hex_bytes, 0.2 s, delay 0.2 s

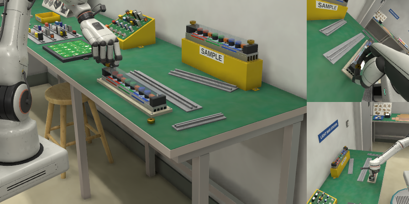R -191 629 1815, 4 100 -3, 68 -5 -73, 7, tips 24 46 154, 26 85 157, 9 64 90, -14 60 80, -31 60 72. Base. Camera 688, -1 39 92, 100 3 0

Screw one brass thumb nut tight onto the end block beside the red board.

7FA7F780180B7D5B65FFF800800800800800800800800800800800800800800800800800800
